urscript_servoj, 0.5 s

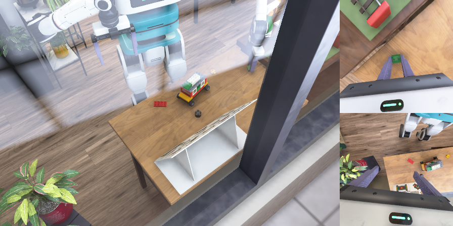R joints 100 51 -67 113 -71 115 -112, 376 -226 372, 0 0 -100, 0 100 0, 128. L joints 82 82 -116 105 -101 58 101, 344 450 18, 0 0 -100, 97 -26 0, 30. Torso joints 392. Base. Camera 1314 -307 1215, -57 17 -81, 34 94 -5
servoj([1.7372, 0.8827, -1.1728, 1.9713, -1.2434, 2.0034, -1.9585]) # right
rq_move(0) # right
servoj([1.4285, 1.4302, -2.0186, 1.8349, -1.7665, 1.0115, 1.7714]) # left
rq_move(194) # left
set_torso([0.392])
set_base([0.000, 0.000, 0.0000])

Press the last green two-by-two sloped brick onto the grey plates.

servoj([1.5540, 1.4858, -1.8520, 2.0465, -1.7115, 1.3109, 1.4768]) # left
rq_move(212) # left
set_base([0.000, 0.000, -0.0003])
